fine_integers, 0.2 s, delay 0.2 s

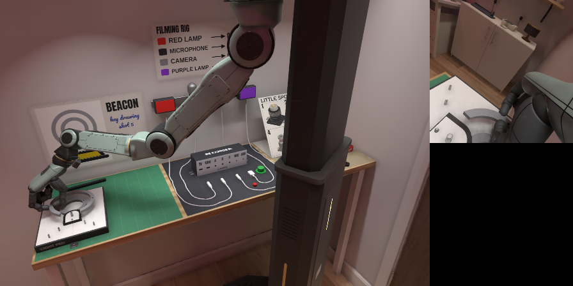R 649 406 853, -9 8 -99, 39 92 4, 2, tips 23 40 129, 25 68 131, 8 54 76, -14 51 68. Base. Camera -313 674 1493, 55 -70 -45, -80 -60 -3
64855,40562,85331,-5990,-29751,-943,181,2304,4024,12915,2516,6789,13055,802,5441,7565,-1354,5132,6782,0,0,0

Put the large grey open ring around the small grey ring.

64960,40656,84806,-5919,-29648,-877,25,2359,4774,12628,2640,6012,12590,804,5358,7618,-1349,5049,6828,5,0,0
